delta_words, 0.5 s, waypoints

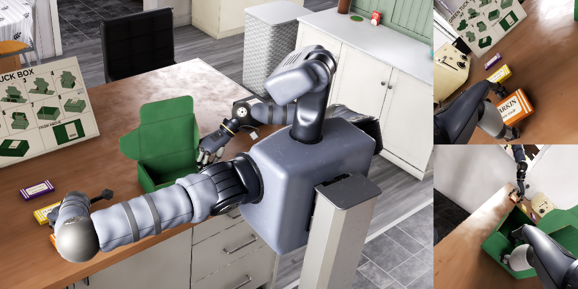R 37 1140 1496, -14 99 -6, -81 -15 -57, 6, tips 16 41 123, 23 62 125, 6 61 124, -10 43 56, -22 42 51. L -363 1173 1196, 0 100 0, 61 0 -79, 78, tips 15 0 125, 24 -93 125, 6 -93 126, -10 -40 66, -21 -39 59. Base. Camera 2129, 3 57 82, 100 -6 0

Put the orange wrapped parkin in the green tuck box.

R right 1 down 2 tipaway 0 close 6t500511496i499494498m500498499r500500500l501500500 L down 4 close 7t500497500i500505500m500505499r500500500l500500500 B500500500
